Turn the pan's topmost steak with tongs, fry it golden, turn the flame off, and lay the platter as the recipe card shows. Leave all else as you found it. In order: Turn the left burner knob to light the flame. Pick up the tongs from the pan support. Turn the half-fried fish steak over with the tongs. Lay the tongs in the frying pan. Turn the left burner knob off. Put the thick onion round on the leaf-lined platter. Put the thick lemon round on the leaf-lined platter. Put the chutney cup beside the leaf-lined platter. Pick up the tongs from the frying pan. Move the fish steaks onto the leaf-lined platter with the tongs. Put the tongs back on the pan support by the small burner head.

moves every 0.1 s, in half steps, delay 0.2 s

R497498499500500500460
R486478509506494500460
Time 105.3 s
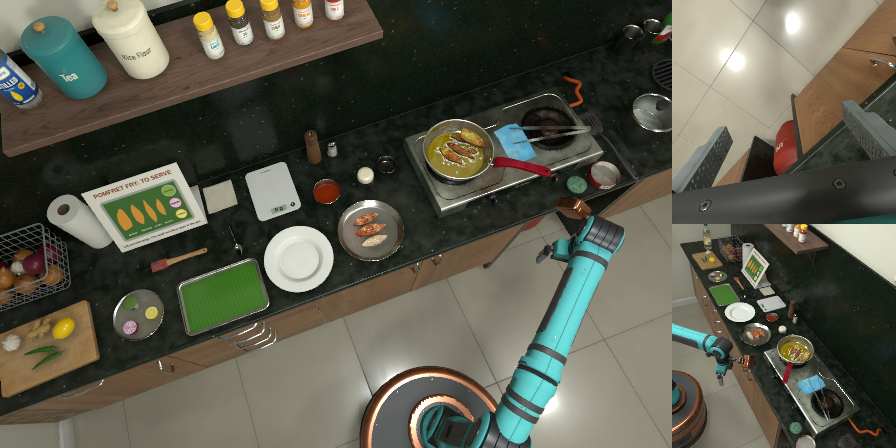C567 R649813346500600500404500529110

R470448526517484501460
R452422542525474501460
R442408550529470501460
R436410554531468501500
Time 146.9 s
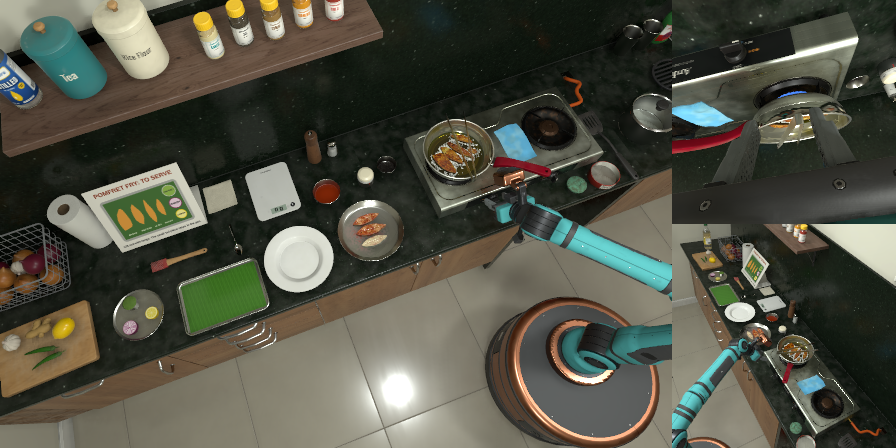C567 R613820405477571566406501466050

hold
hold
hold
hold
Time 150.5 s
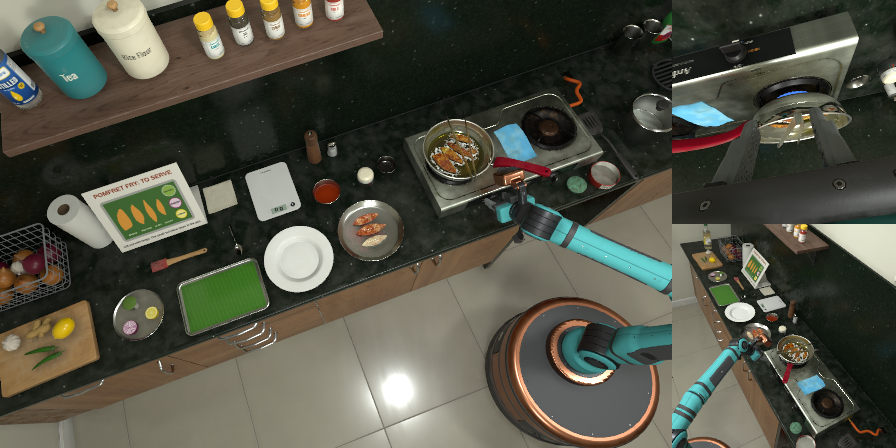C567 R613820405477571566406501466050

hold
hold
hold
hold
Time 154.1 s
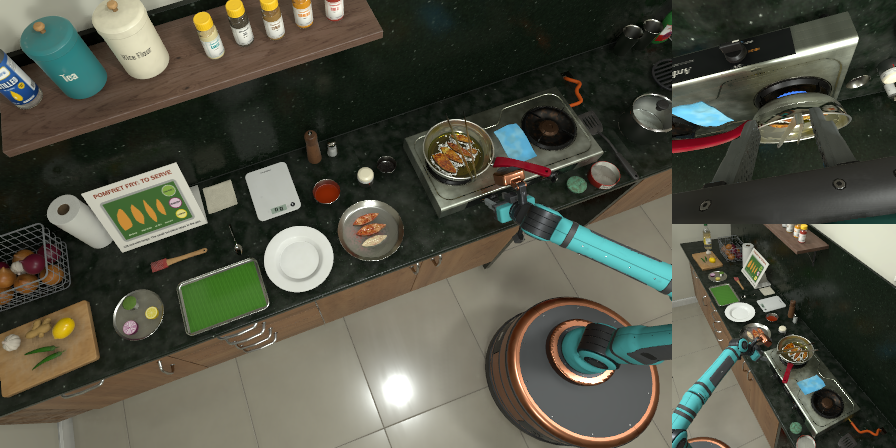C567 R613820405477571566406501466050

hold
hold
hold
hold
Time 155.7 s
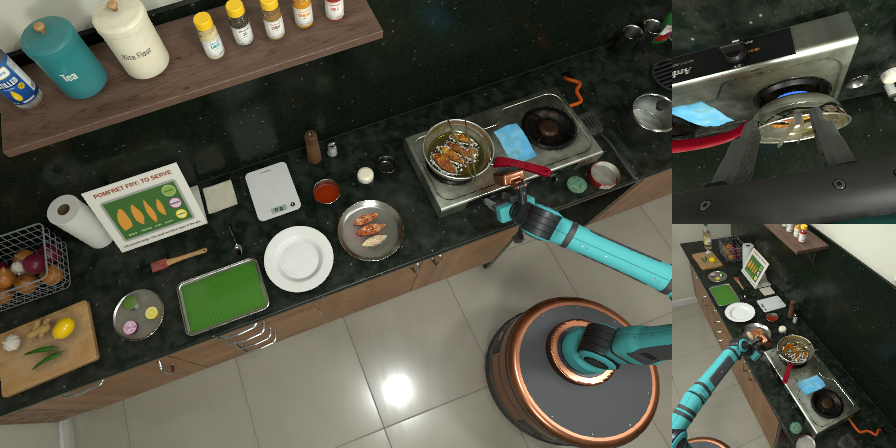C567 R613820405477571566406501466050

hold
hold
hold
hold
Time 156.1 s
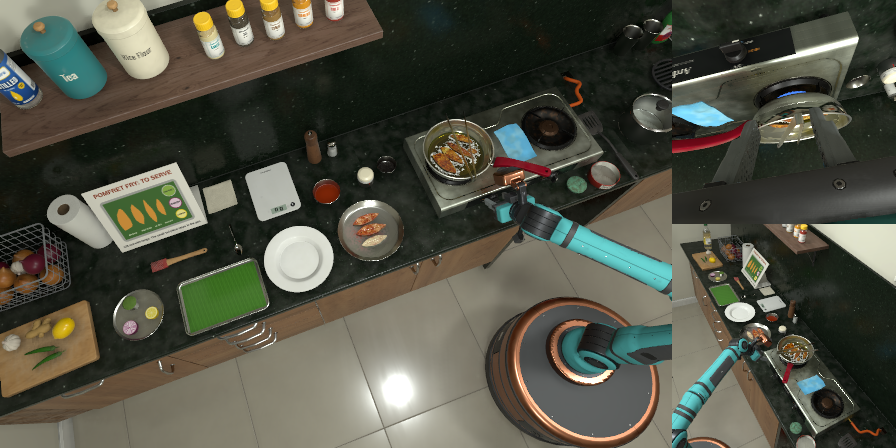C567 R613820405477571566406501466050

hold
hold
hold
hold
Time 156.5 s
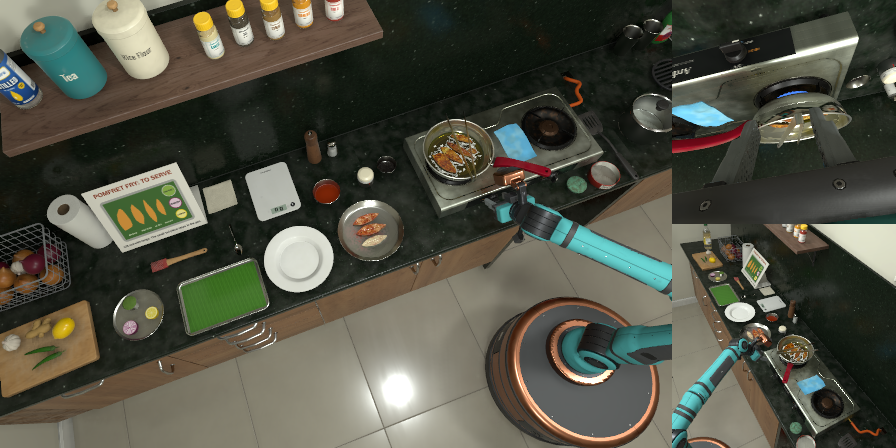C567 R613820405477571566406501466050

hold
hold
hold
hold
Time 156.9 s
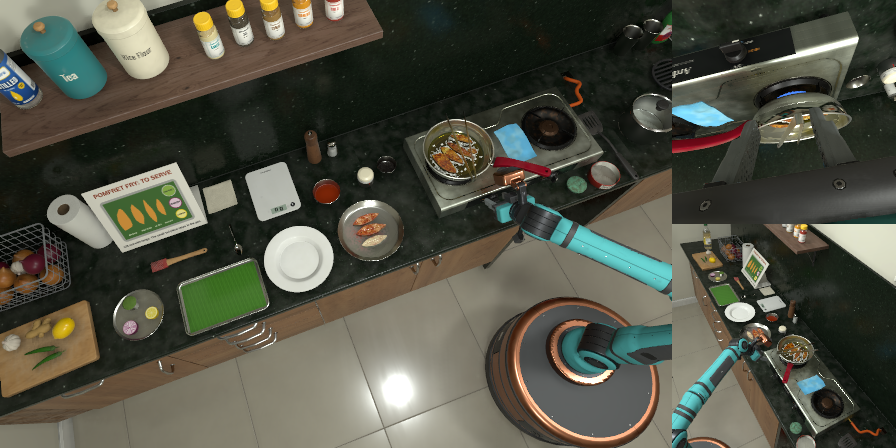C567 R613820405477571566406501466050

hold
hold
hold
hold
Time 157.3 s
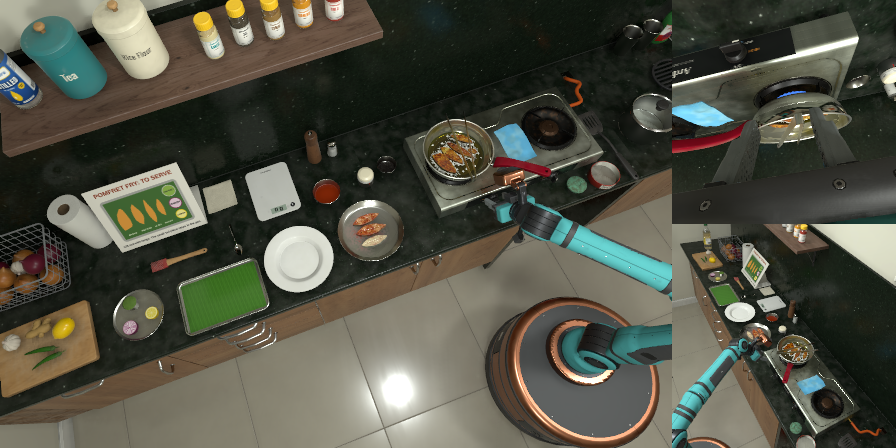C567 R613820405477571566406501466050

hold
hold
hold
hold
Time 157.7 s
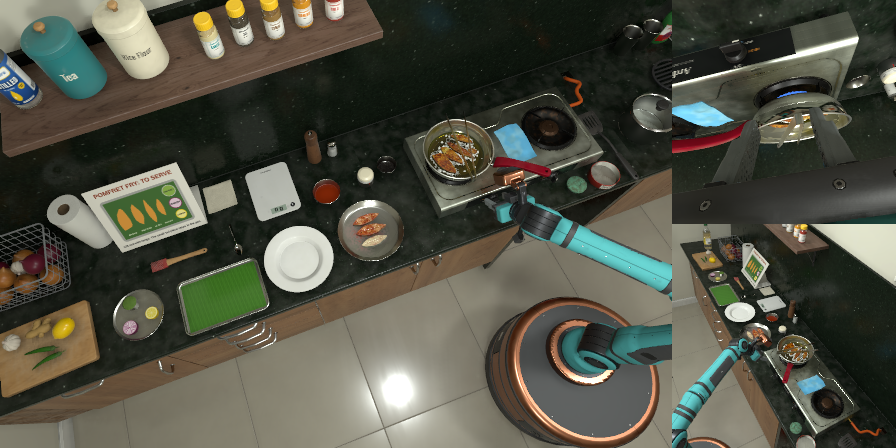C567 R613820405477571566406501466050

hold
hold
hold
hold
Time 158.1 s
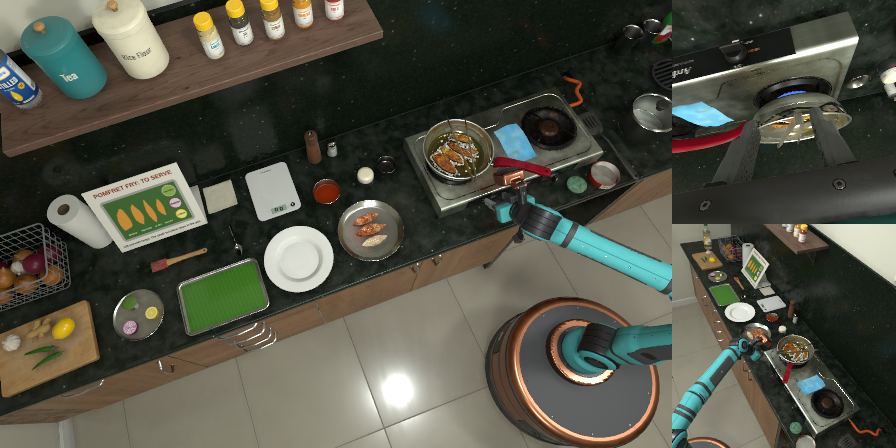C567 R613820405477571566406501466050

hold
hold
hold
hold
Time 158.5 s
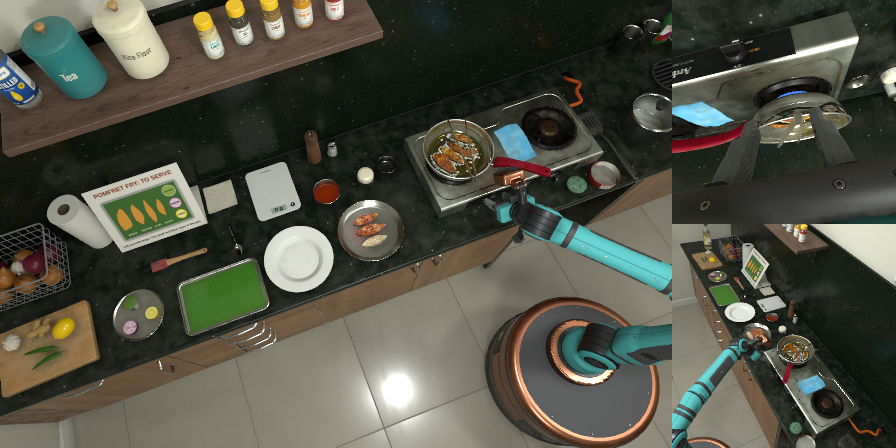C567 R613820405477571566406501466050

hold
hold
hold
hold
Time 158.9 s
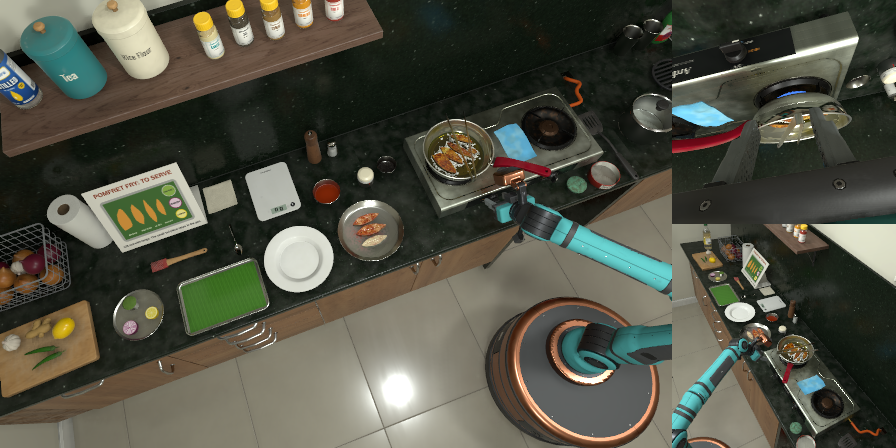C567 R613820405477571566406501466050

hold
hold
hold
hold
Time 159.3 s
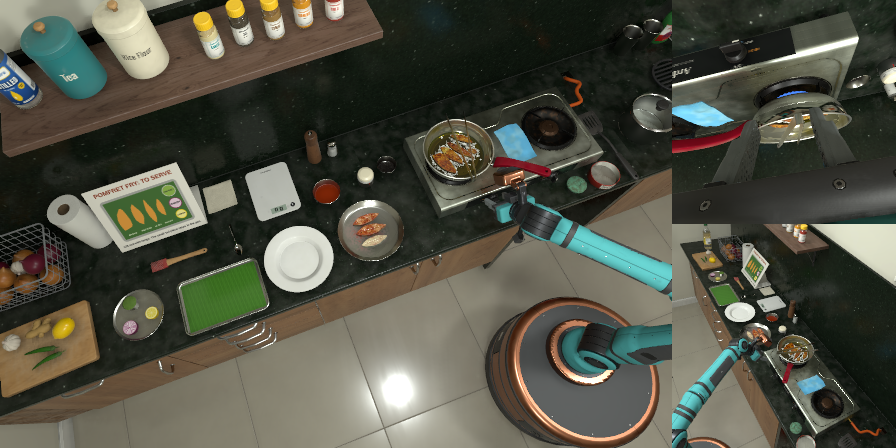C567 R613820405477571566406501466050

hold
hold
hold
hold
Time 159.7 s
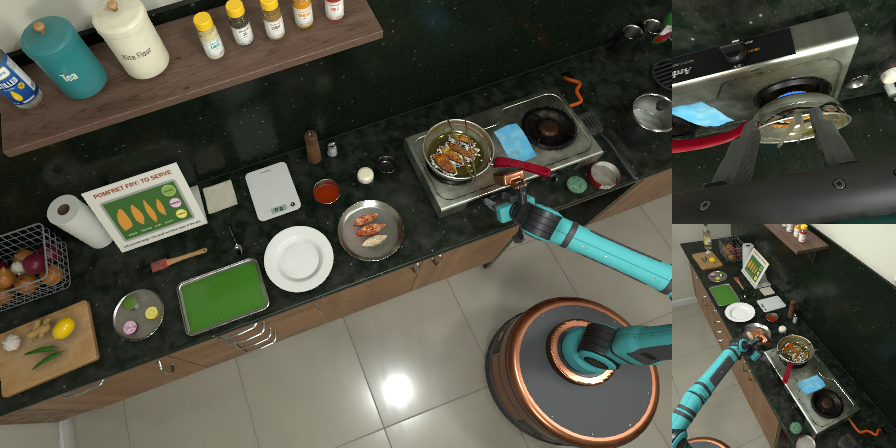C567 R613820405477571566406501466050

hold
hold
hold
hold
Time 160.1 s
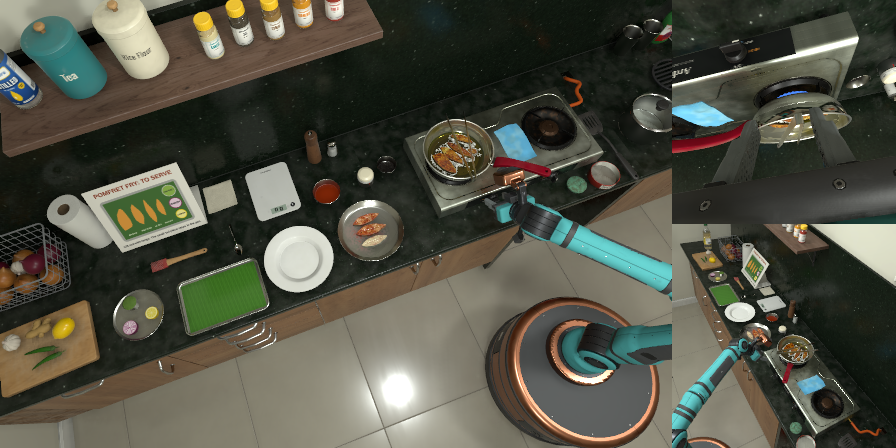C567 R613820405477571566406501466050

hold
hold
hold
hold
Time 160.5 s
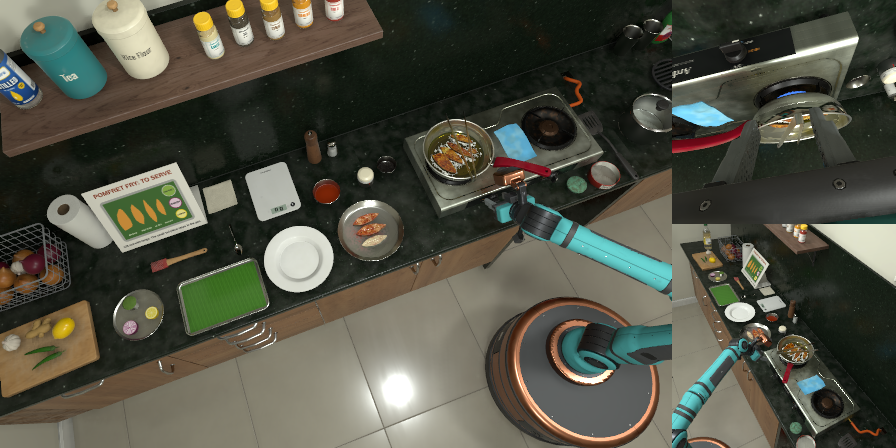C567 R613820405477571566406501466050

hold
hold
hold
hold
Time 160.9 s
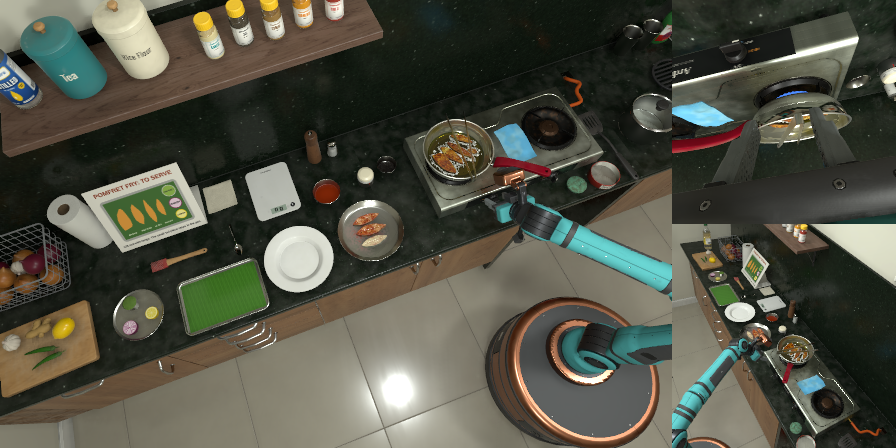C567 R613820405477571566406501466050

hold
hold
hold
hold
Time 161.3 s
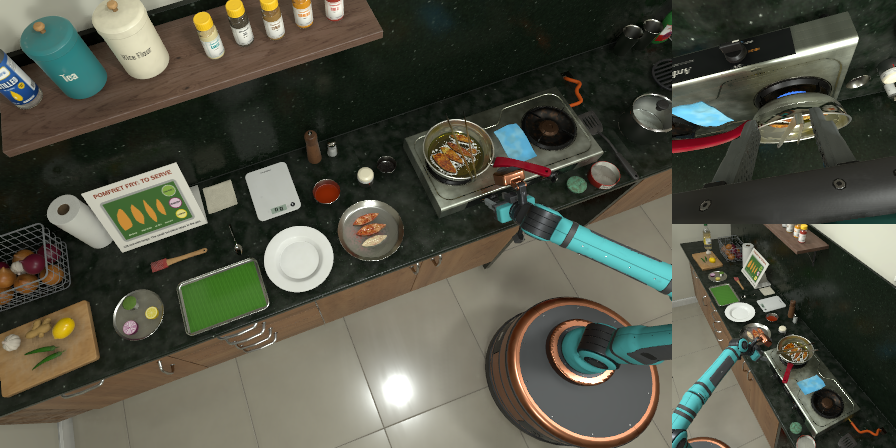C567 R613820405477571566406501466050

hold
hold
hold
hold
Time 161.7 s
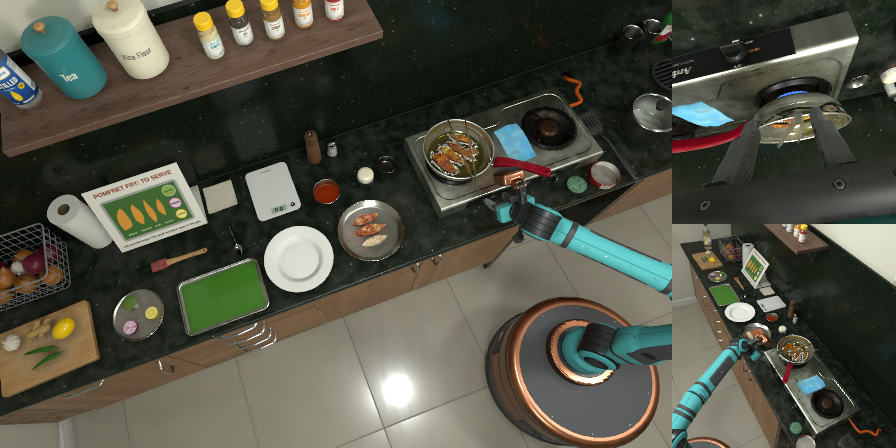C567 R613820405477571566406501466050

hold
hold
hold
hold
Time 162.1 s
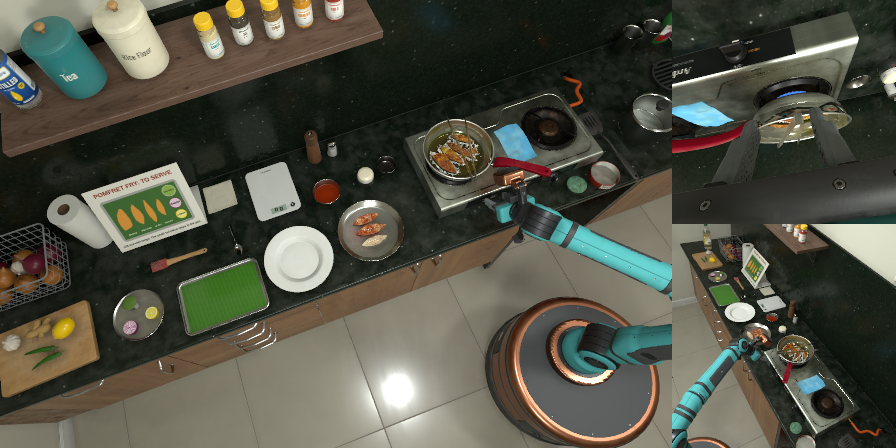C567 R613820405477571566406501466050

hold
hold
hold
hold
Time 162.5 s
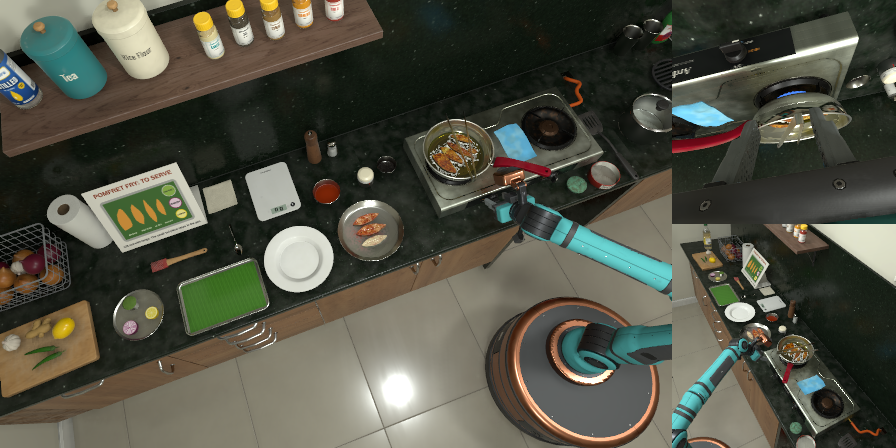C567 R613820405477571566406501466050

hold
hold
hold
hold
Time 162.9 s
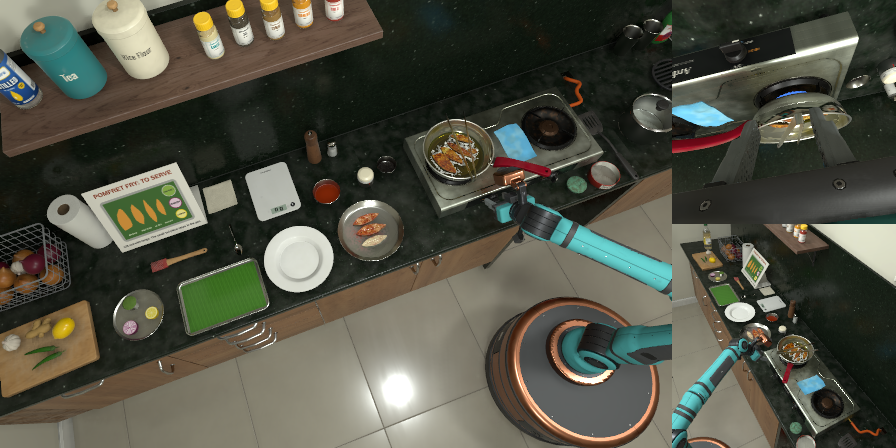C567 R613820405477571566406501466050

hold
hold
hold
hold
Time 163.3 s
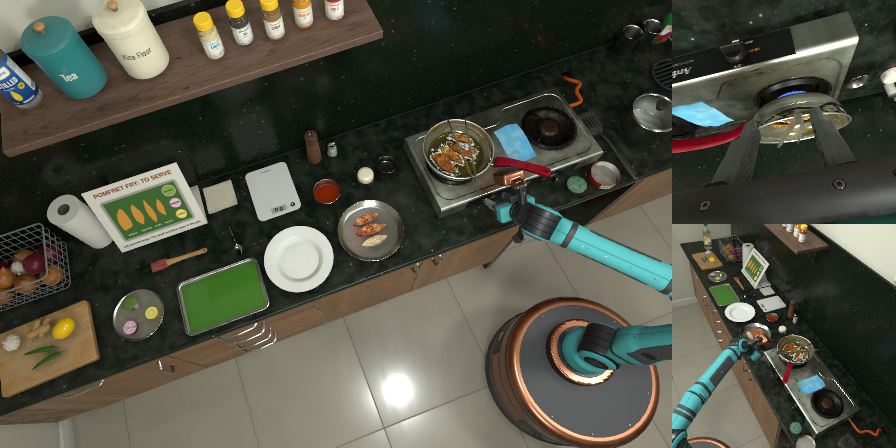C567 R613820405477571566406501466050

hold
hold
hold
hold
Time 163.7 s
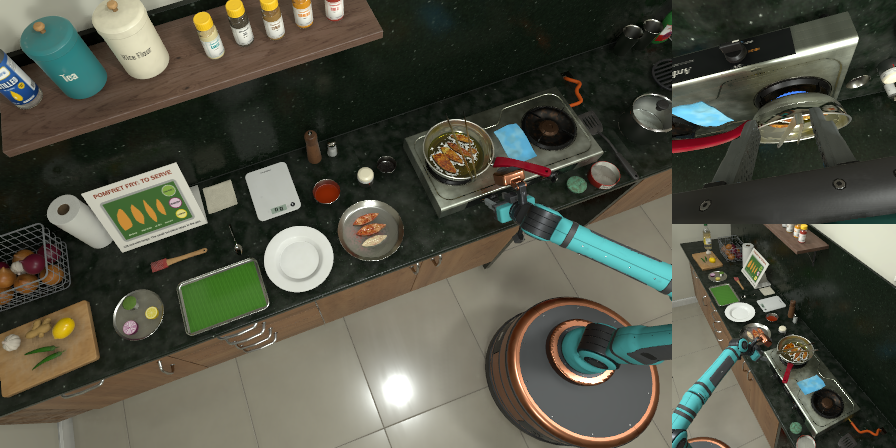C567 R613820405477571566406501466050

hold
hold
hold
hold
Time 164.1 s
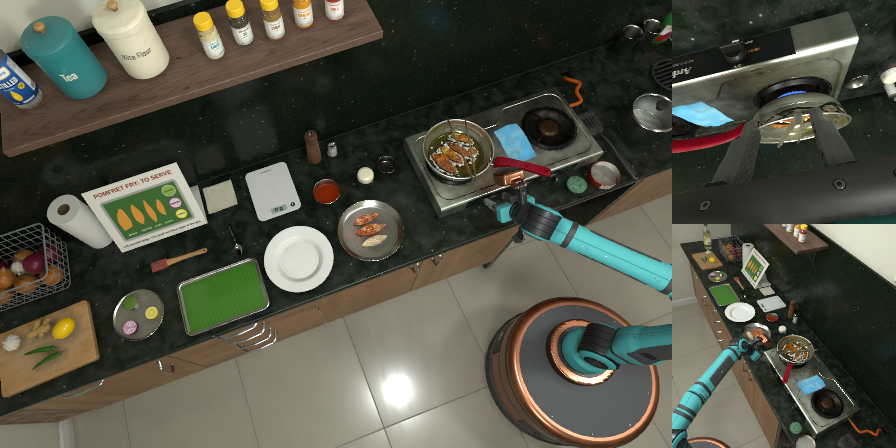C567 R613820405477571566406501466050

hold
hold
hold
hold
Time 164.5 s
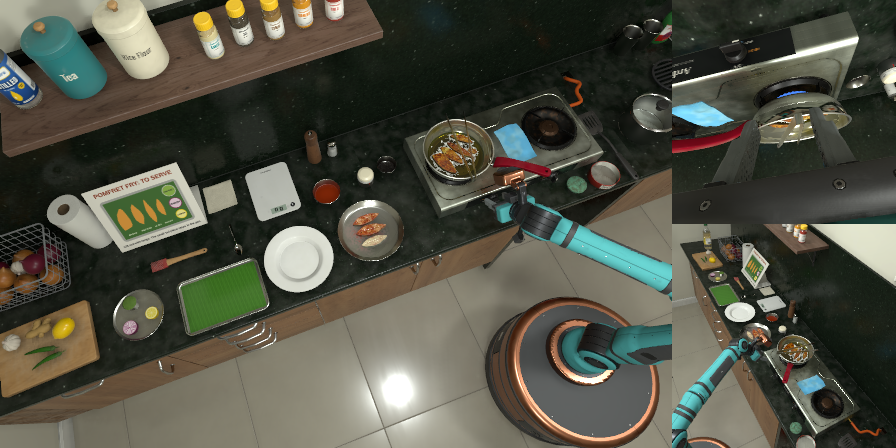C567 R613820405477571566406501466050

hold
hold
hold
hold
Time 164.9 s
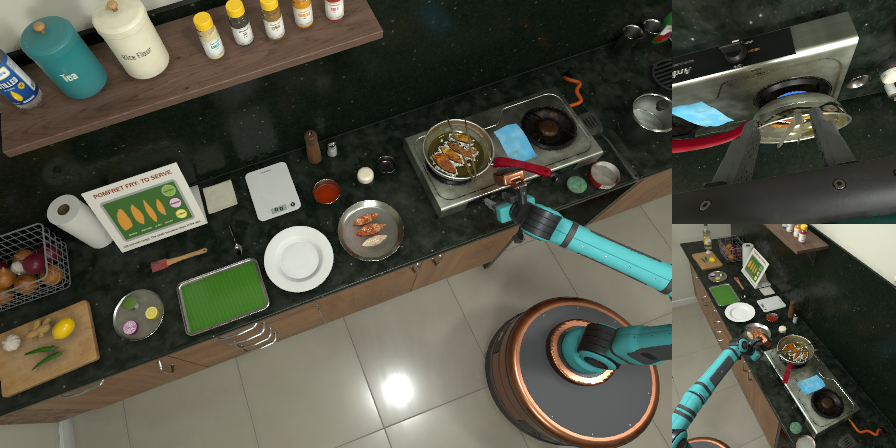C567 R613820405477571566406501466050

hold
hold
hold
hold
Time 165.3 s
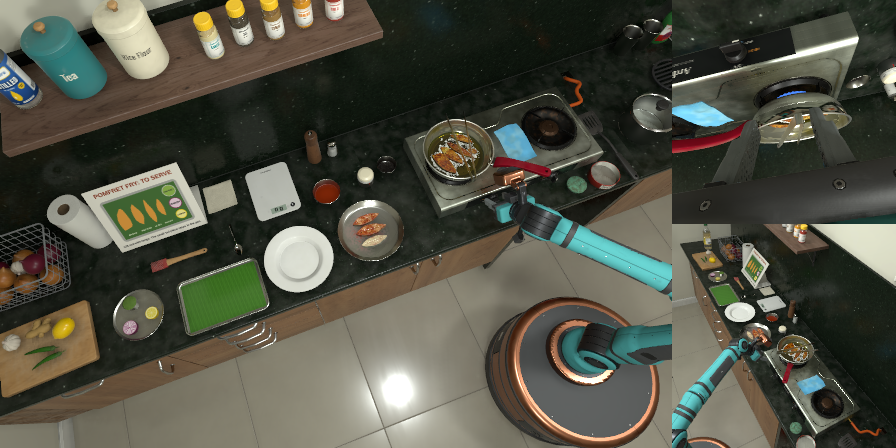C567 R613820405477571566406501466050

hold
hold
hold
hold
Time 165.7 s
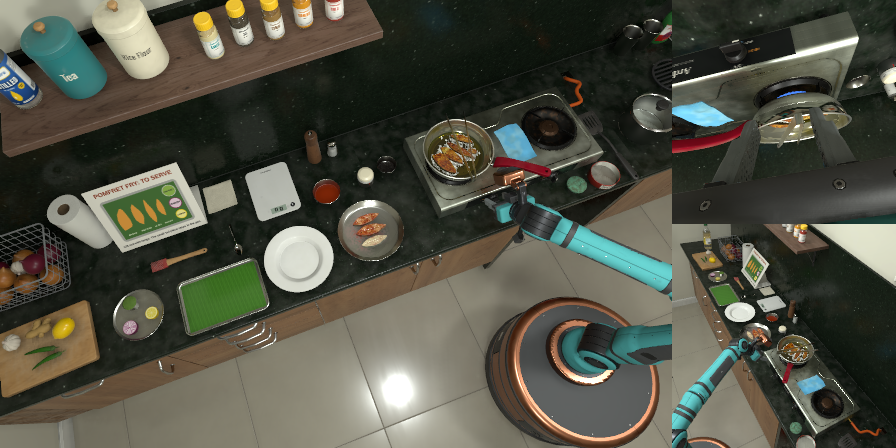C567 R613820405477571566406501466050

hold
hold
hold
hold
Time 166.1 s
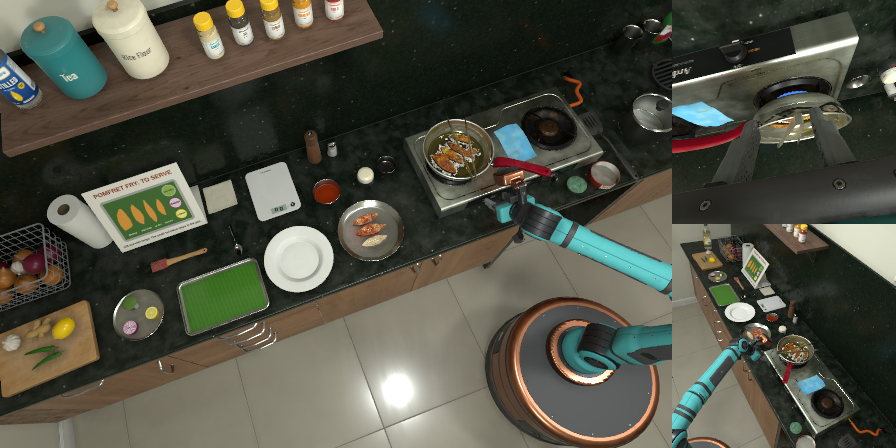C567 R613820405477571566406501466050

hold
hold
hold
hold
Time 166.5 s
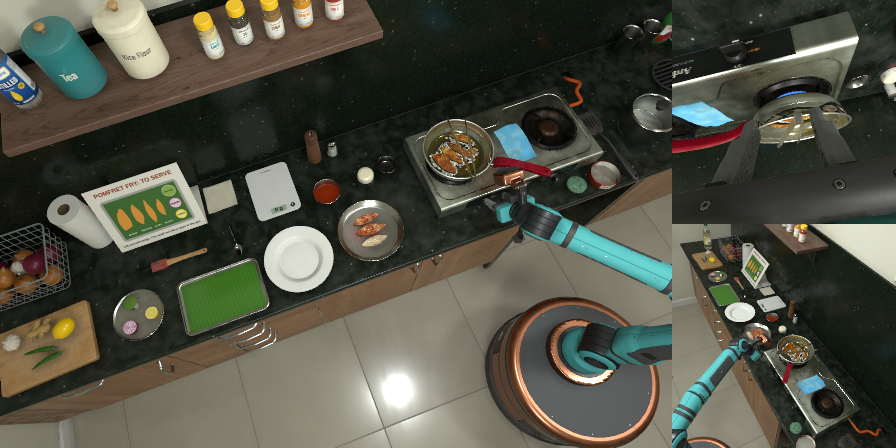C567 R613820405477571566406501466050

hold
hold
hold
hold
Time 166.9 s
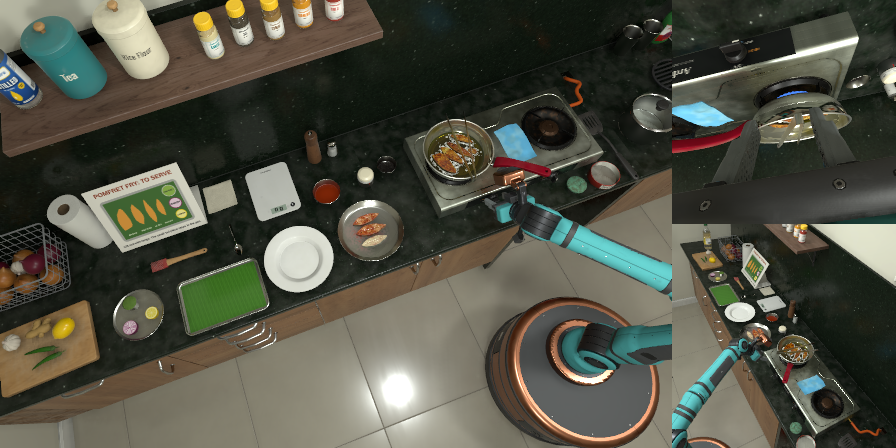C567 R613820405477571566406501466050

hold
hold
hold
hold
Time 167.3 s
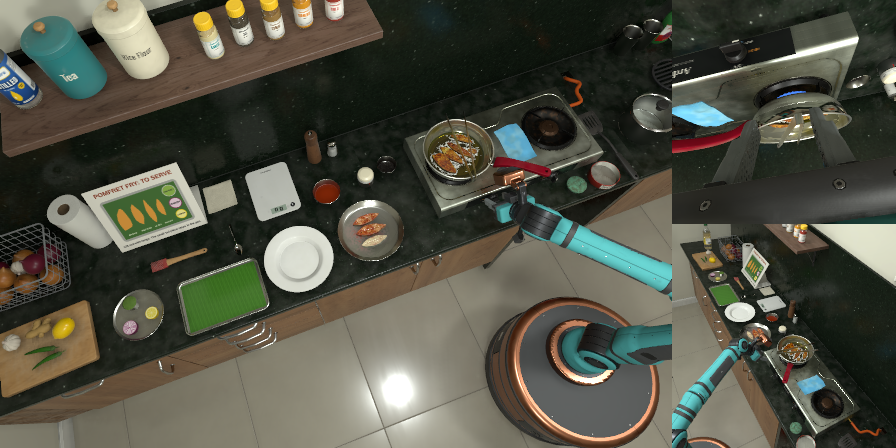C567 R613820405477571566406501466050

hold
hold
hold
hold
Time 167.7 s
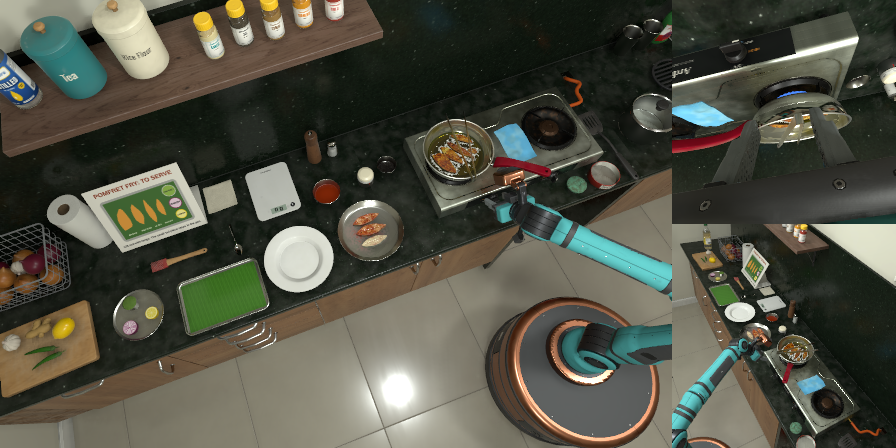C567 R613820405477571566406501466050

hold
hold
hold
hold
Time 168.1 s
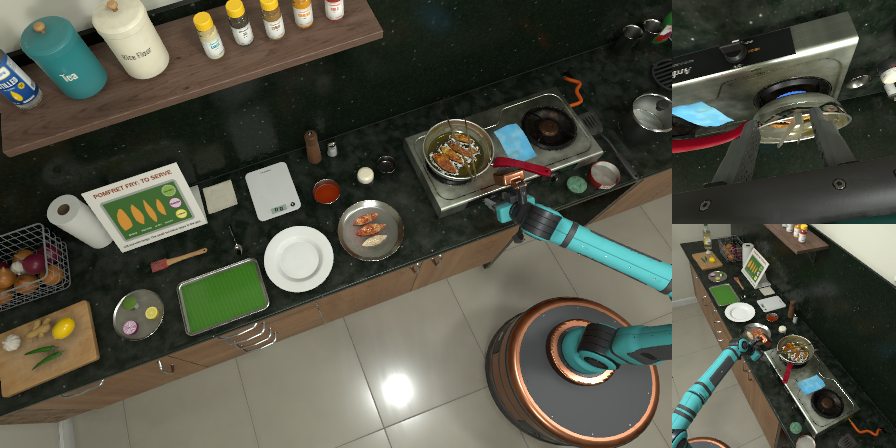C567 R613820405477571566406501466050

hold
hold
hold
hold
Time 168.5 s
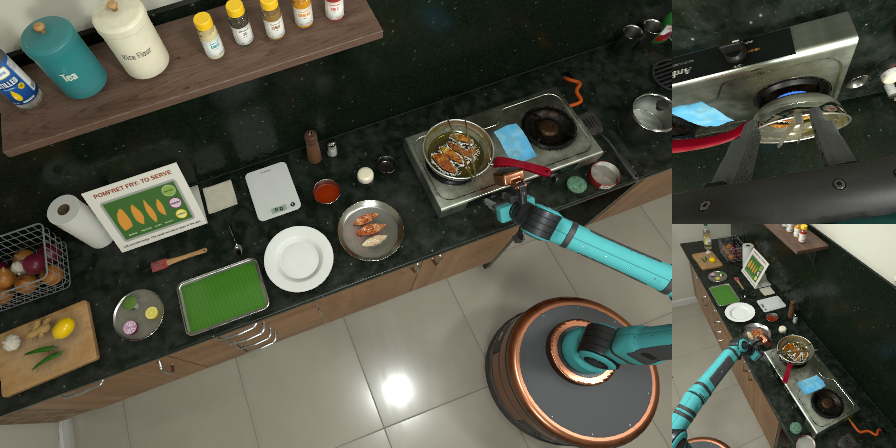C567 R613820405477571566406501466050

hold
hold
hold
hold
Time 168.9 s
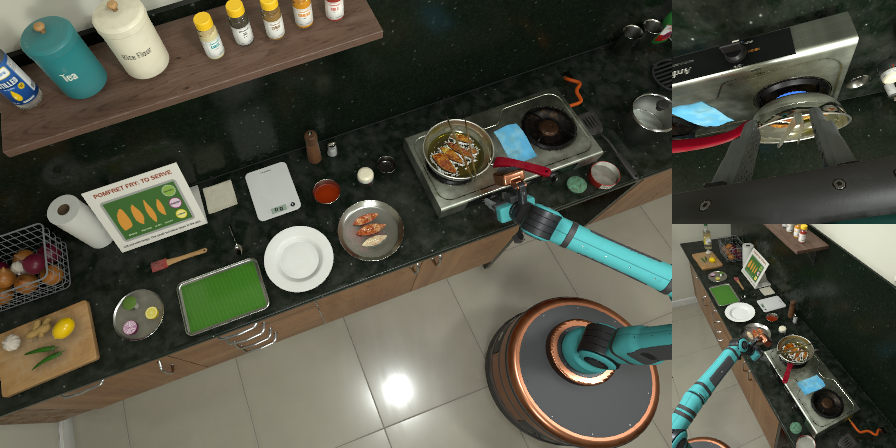C567 R613820405477571566406501466050

hold
hold
hold
hold
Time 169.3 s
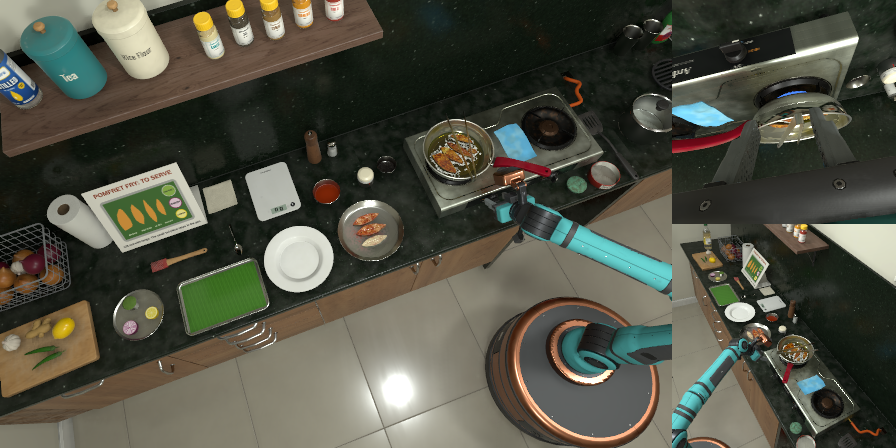C567 R613820405477571566406501466050

hold
hold
hold
hold
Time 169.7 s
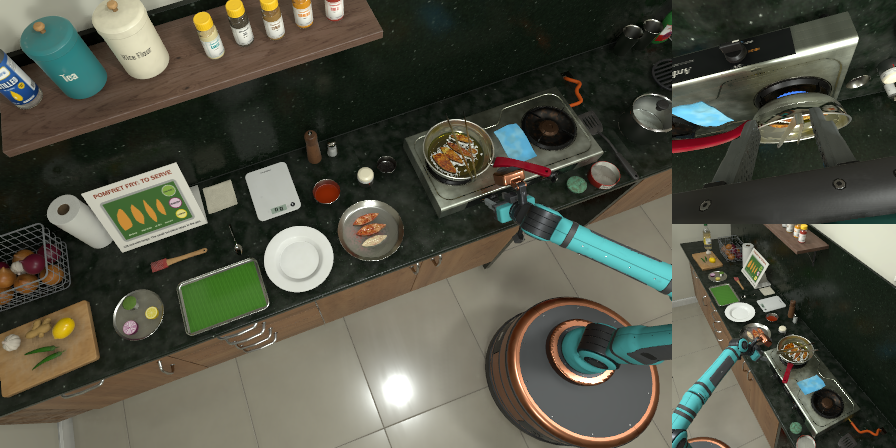C567 R613820405477571566406501466050

hold
hold
hold
hold
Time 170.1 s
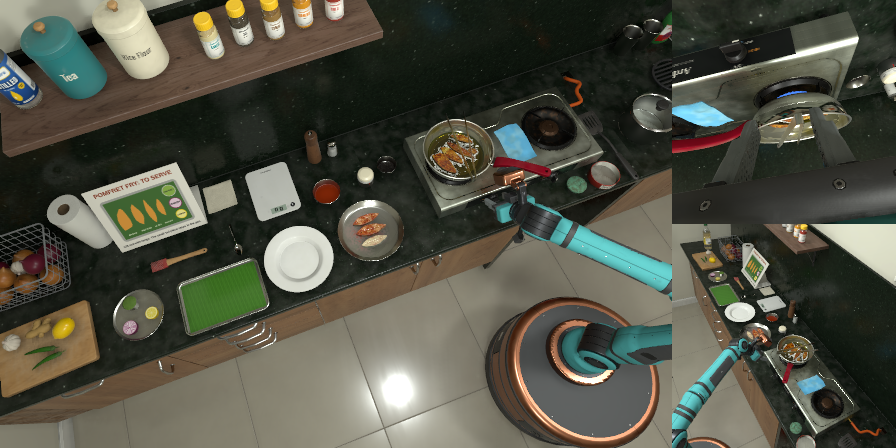C567 R613820405477571566406501466050

hold
hold
hold
hold
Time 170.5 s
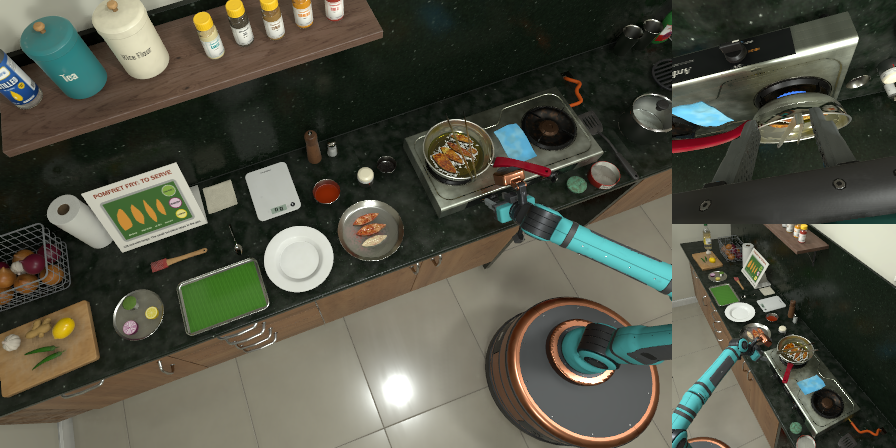C567 R613820405477571566406501466050

hold
hold
hold
hold
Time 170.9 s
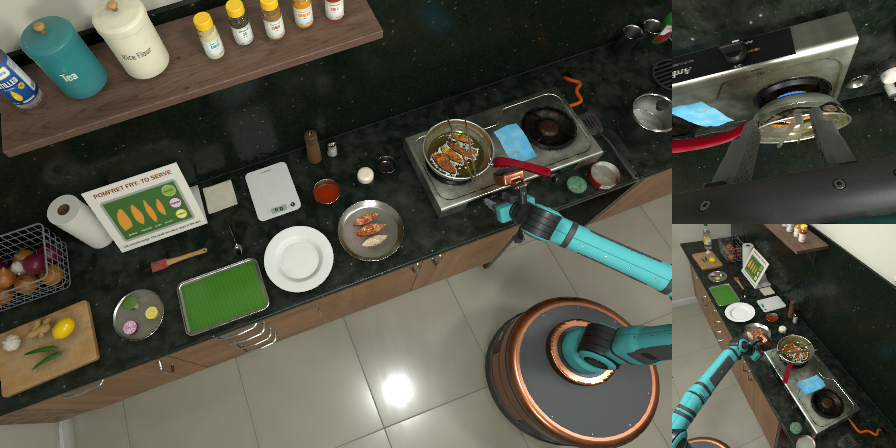C567 R613820405477571566406501466050

hold
hold
hold
hold
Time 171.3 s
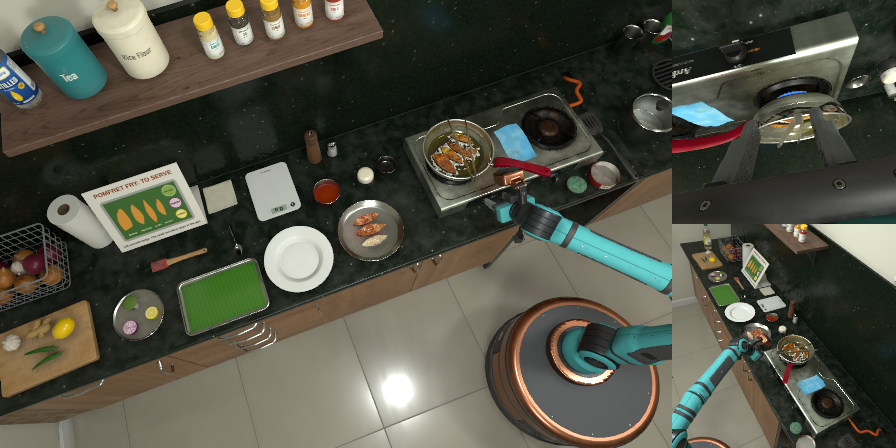C567 R613820405477571566406501466050

hold
hold
hold
hold
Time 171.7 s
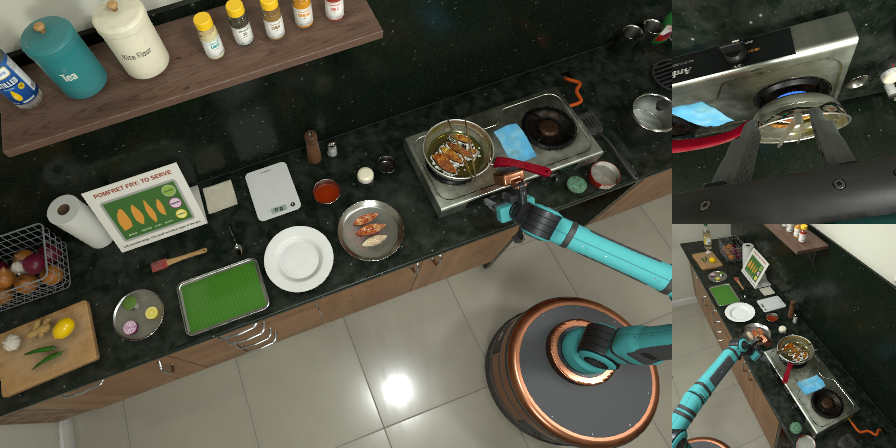C567 R613820405477571566406501466050

hold
hold
hold
hold
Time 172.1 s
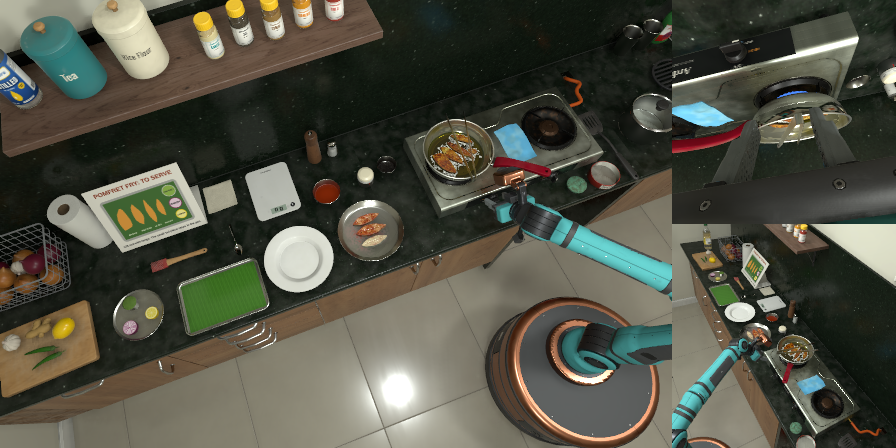C567 R613820405477571566406501466050

hold
hold
hold
hold
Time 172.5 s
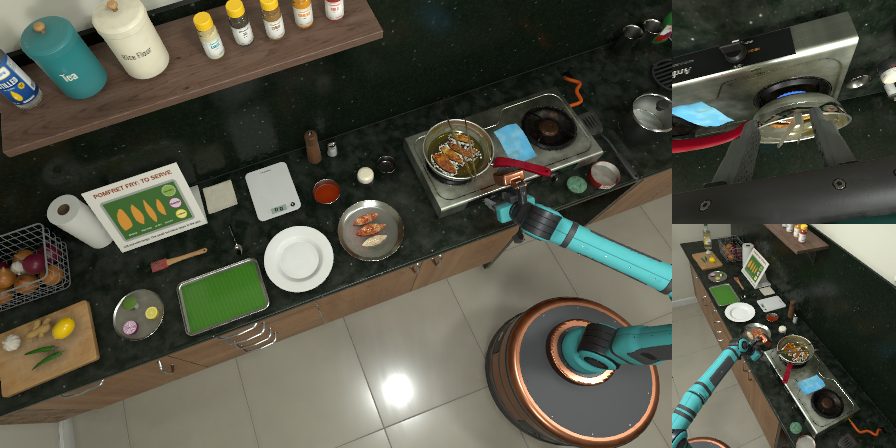C567 R613820405477571566406501466050

hold
hold
hold
hold
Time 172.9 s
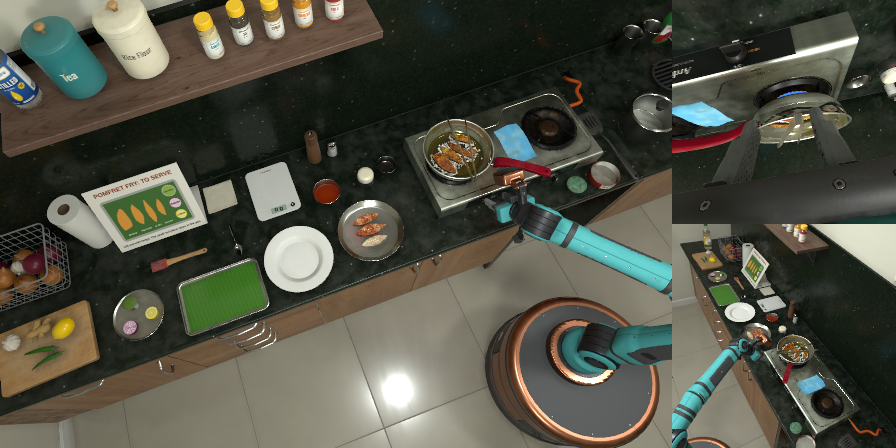C567 R613820405477571566406501466050

hold
hold
hold
hold
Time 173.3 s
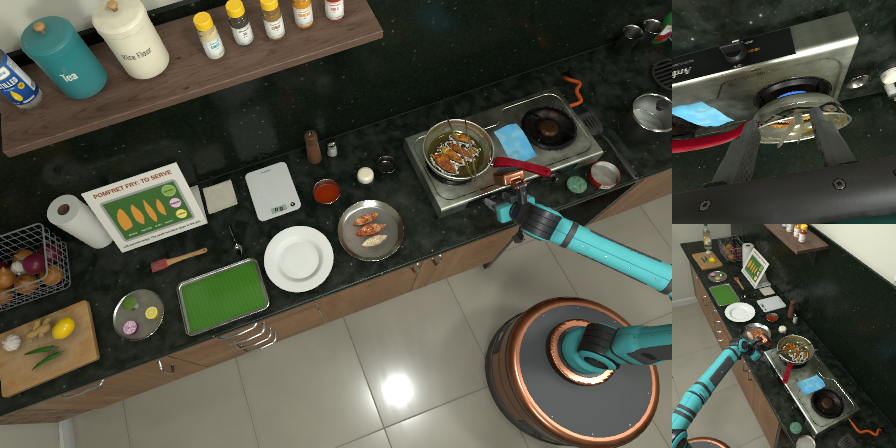C567 R613820405477571566406501466050

hold
hold
hold
hold
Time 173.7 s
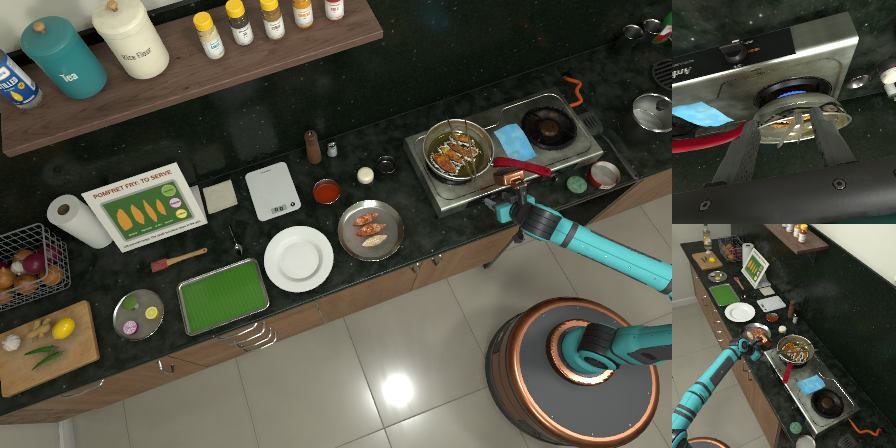C567 R613820405477571566406501466050

hold
hold
hold
hold
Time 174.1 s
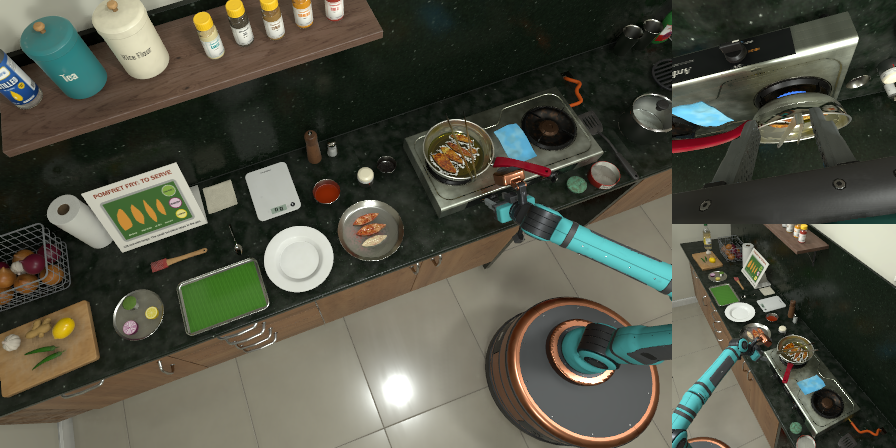C567 R613820405477571566406501466050

hold
hold
hold
hold
